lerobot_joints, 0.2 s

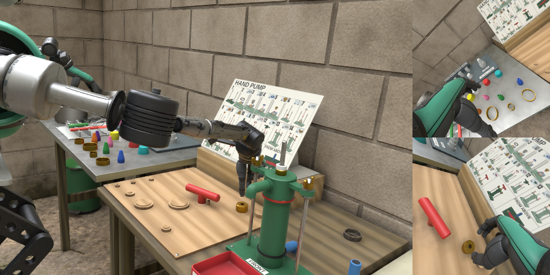R joints 81 43 -90 59 106 -41 -33, 656 -259 76, 2 0 -100, 78 62 2, 41, tips 15 19 124, 24 74 126, 6 75 125, -10 40 66, -21 39 60. L joints -10 55 34 138 59 -90 23, 384 349 241, 0 0 -100, -100 0 0, 96, tips 15 12 123, 21 -106 124, 4 -106 125, -12 -107 122, -28 -104 102. Torso joints 263. Camera -24 -956 501, 58 77 -27, 81 -59 6
{"right_j1.pos": 80.9, "right_j2.pos": 42.7, "right_j3.pos": -89.7, "right_j4.pos": 58.6, "right_j5.pos": 105.5, "right_j6.pos": -41.2, "right_j7.pos": -33.2, "right_grip.pos": 43, "right_thumb_x.pos": 14.9, "right_thumb_y.pos": 18.8, "right_thumb_z.pos": 124.5, "right_index_x.pos": 23.8, "right_index_y.pos": 74.4, "right_index_z.pos": 125.5, "right_middle_x.pos": 6.0, "right_middle_y.pos": 74.9, "right_middle_z.pos": 125.2, "right_ring_x.pos": -9.6, "right_ring_y.pos": 40.1, "right_ring_z.pos": 66.5, "right_little_x.pos": -20.8, "right_little_y.pos": 38.9, "right_little_z.pos": 59.7, "left_j1.pos": -9.5, "left_j2.pos": 55.2, "left_j3.pos": 34.1, "left_j4.pos": 138.0, "left_j5.pos": 59.2, "left_j6.pos": -90.3, "left_j7.pos": 23.4, "left_grip.pos": 100, "left_thumb_x.pos": 15.1, "left_thumb_y.pos": 12.0, "left_thumb_z.pos": 123.1, "left_index_x.pos": 21.1, "left_index_y.pos": -105.7, "left_index_z.pos": 124.2, "left_middle_x.pos": 4.0, "left_middle_y.pos": -106.2, "left_middle_z.pos": 125.3, "left_ring_x.pos": -12.5, "left_ring_y.pos": -106.9, "left_ring_z.pos": 121.5, "left_little_x.pos": -28.1, "left_little_y.pos": -104.4, "left_little_z.pos": 102.2, "t1.pos": 262.5}

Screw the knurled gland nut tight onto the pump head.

{"right_j1.pos": 77.8, "right_j2.pos": 41.1, "right_j3.pos": -88.6, "right_j4.pos": 55.9, "right_j5.pos": 105.9, "right_j6.pos": -39.3, "right_j7.pos": -35.6, "right_grip.pos": 43, "right_thumb_x.pos": 14.2, "right_thumb_y.pos": 18.6, "right_thumb_z.pos": 124.5, "right_index_x.pos": 23.8, "right_index_y.pos": 74.6, "right_index_z.pos": 125.5, "right_middle_x.pos": 6.0, "right_middle_y.pos": 75.0, "right_middle_z.pos": 125.2, "right_ring_x.pos": -9.7, "right_ring_y.pos": 40.9, "right_ring_z.pos": 66.1, "right_little_x.pos": -21.1, "right_little_y.pos": 39.0, "right_little_z.pos": 59.1, "left_j1.pos": -9.6, "left_j2.pos": 55.2, "left_j3.pos": 34.2, "left_j4.pos": 138.0, "left_j5.pos": 59.2, "left_j6.pos": -90.4, "left_j7.pos": 23.4, "left_grip.pos": 100, "left_thumb_x.pos": 15.1, "left_thumb_y.pos": 12.0, "left_thumb_z.pos": 123.1, "left_index_x.pos": 21.1, "left_index_y.pos": -105.7, "left_index_z.pos": 124.2, "left_middle_x.pos": 4.0, "left_middle_y.pos": -106.2, "left_middle_z.pos": 125.3, "left_ring_x.pos": -12.5, "left_ring_y.pos": -106.9, "left_ring_z.pos": 121.5, "left_little_x.pos": -28.1, "left_little_y.pos": -104.4, "left_little_z.pos": 102.2, "t1.pos": 262.5}
